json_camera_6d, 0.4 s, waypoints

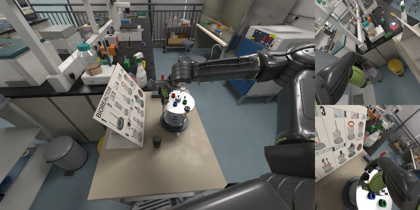R 31 -30 569, 0 69 72, -33 -68 66, 37, tips 15 21 124, 24 73 126, 6 73 125, -10 40 66, -21 39 59. L -476 -42 257, -1 69 72, 25 70 -67, 32, tips 15 -23 124, 21 -71 125, 4 -70 125, -12 -71 121, -27 -72 109. Base. Head -15 46. Camera 582, 0 -69 -72
{"right": {"position": [0.031, -0.030, 0.569], "rotation": [-0.942, 0.242, -0.231, -0.334, -0.677, 0.655], "gripper": 0.037, "thumb": [0.015, 0.021, 0.124], "index": [0.024, 0.073, 0.126], "middle": [0.006, 0.073, 0.125], "ring": [-0.010, 0.040, 0.066], "little": [-0.021, 0.039, 0.059]}, "left": {"position": [-0.476, -0.042, 0.257], "rotation": [0.967, -0.175, 0.186, 0.255, 0.698, -0.669], "gripper": 0.032, "thumb": [0.015, -0.023, 0.124], "index": [0.021, -0.071, 0.125], "middle": [0.004, -0.070, 0.125], "ring": [-0.012, -0.071, 0.121], "little": [-0.027, -0.072, 0.109]}, "base": [0.000, 0.000, 0.000], "head": [-0.260, 0.803]}

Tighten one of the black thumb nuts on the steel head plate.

{"right": {"position": [0.030, -0.028, 0.573], "rotation": [-0.942, 0.242, -0.230, -0.334, -0.678, 0.655], "gripper": 0.037, "thumb": [0.015, 0.020, 0.125], "index": [0.024, 0.073, 0.126], "middle": [0.006, 0.073, 0.125], "ring": [-0.010, 0.040, 0.066], "little": [-0.021, 0.039, 0.060]}, "left": {"position": [-0.476, -0.042, 0.257], "rotation": [0.967, -0.175, 0.186, 0.255, 0.698, -0.669], "gripper": 0.032, "thumb": [0.016, -0.024, 0.124], "index": [0.021, -0.071, 0.125], "middle": [0.004, -0.070, 0.125], "ring": [-0.012, -0.071, 0.121], "little": [-0.027, -0.073, 0.109]}, "base": [0.000, 0.000, 0.000], "head": [-0.257, 0.803]}
